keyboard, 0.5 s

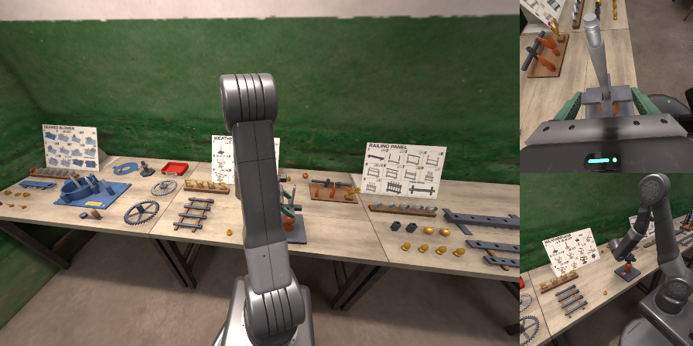R 134 572 507, 72 69 -4, -6 0 -100, 90. Base. Head 7 38. Camera 736, 0 61 79, 100 0 0

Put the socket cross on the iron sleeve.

> f7 z18
